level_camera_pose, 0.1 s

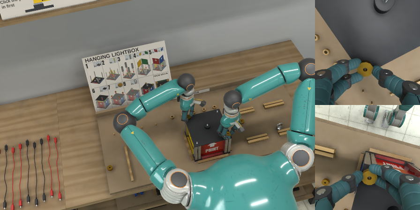R 203 1389 953, 1 100 0, -86 1 -52, 12, tips 0 -15 144, 12 10 145, -12 18 146. L 27 1389 1057, 0 100 0, -35 0 -94, 14, tips 0 15 145, 12 -18 147, -12 -14 145. Base. Camera 1549, -6 77 63, 100 8 0
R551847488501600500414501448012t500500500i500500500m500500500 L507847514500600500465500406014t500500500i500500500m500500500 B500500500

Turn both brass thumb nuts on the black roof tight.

R550847489500600501415501448000t500522489i500492497m500476490 L508847514500600501468501405000t500500499i500501500m500501500
